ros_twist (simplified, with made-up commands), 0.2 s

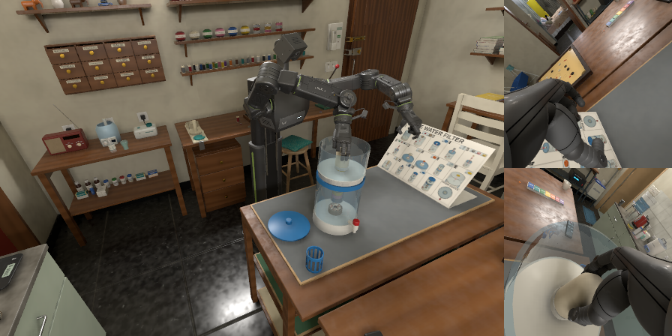R 578 -187 1102, 1 0 -100, 62 -79 1, 42, tips 12 7 104, 21 61 105, 5 63 105, -9 36 47, -18 35 43. L 631 212 1064, 0 -1 -100, -97 26 0, 34, tips 13 -7 93, 13 -71 93, 5 -37 62, -8 -34 56, -18 -33 50. Base. Camera 1044 -946 1570, -70 50 -52, 61 79 -7

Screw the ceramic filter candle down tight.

right_twist: {linear: {x: 0.000, y: -0.001, z: 0.027}, angular: {x: 0.02, y: 0.03, z: 0.01}}
right_gripper: {position: 0.027}
right_thumb: {thumb_x: -0.006, thumb_y: -0.077, thumb_z: 0.026}
right_index: {index_x: 0.006, index_y: 0.040, index_z: 0.014}
right_middle: {middle_x: 0.002, middle_y: 0.036, middle_z: 0.013}
right_ring: {ring_x: 0.000, ring_y: 0.000, ring_z: 0.000}
right_little: {little_x: 0.000, little_y: 0.000, little_z: 0.000}
left_twist: {linear: {x: 0.000, y: 0.000, z: 0.000}, angular: {x: 0.00, y: 0.00, z: 0.00}}
left_gripper: {position: 0.034}
left_thumb: {thumb_x: 0.000, thumb_y: 0.000, thumb_z: 0.000}
left_index: {index_x: 0.000, index_y: 0.000, index_z: 0.000}
left_middle: {middle_x: 0.000, middle_y: 0.000, middle_z: 0.000}
left_ring: {ring_x: 0.000, ring_y: 0.000, ring_z: 0.000}
left_little: {little_x: 0.000, little_y: 0.000, little_z: 0.000}
cmd_vel: {linear: {x: 0.000, y: 0.000}, angular: {z: 0.00}}
